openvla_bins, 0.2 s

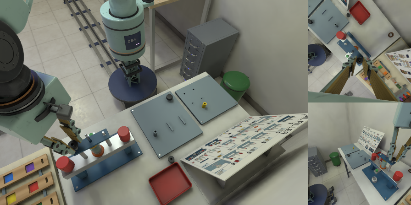R -243 117 518, 0 55 83, -34 78 -52, 26. Base. Camera 764, 0 -56 -83

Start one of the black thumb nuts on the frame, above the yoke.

128 130 131 128 128 128 26 128 128 128
